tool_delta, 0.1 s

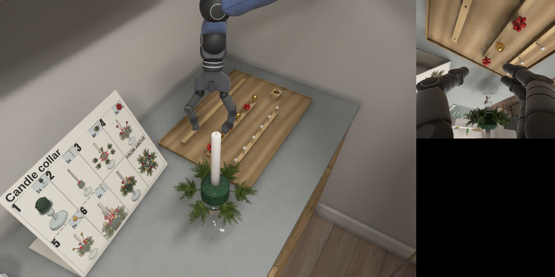R 6 773 783, -3 92 -38, 100 1 -6, 71, tips 0 -47 177, 15 46 178, -15 46 178. Base. Camera 898, 0 73 68, 100 0 0

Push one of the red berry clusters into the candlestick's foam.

R503498527501501500501i500500500m500500500 B500500500
